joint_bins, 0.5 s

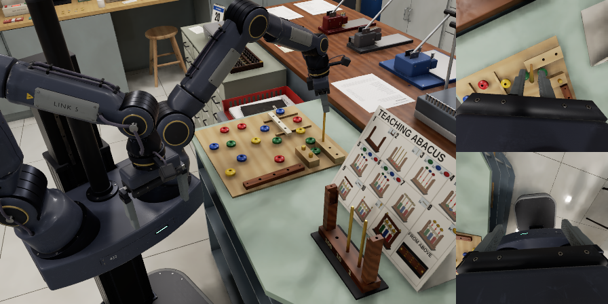R joints -56 22 -10 107 -11 67 52, 308 16 1040, 0 0 -100, 0 -100 0, 110. L joints 72 29 -20 71 21 54 -55, 136 756 913, 15 14 -98, 67 -74 0, 24. Torso joints 505. Base. Camera 927 -244 1613, -67 48 -57, 63 77 -9

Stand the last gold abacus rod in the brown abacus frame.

128 128 128 128 128 128 128 255 128 129 128 128 128 127 128 0 128 128 128 128
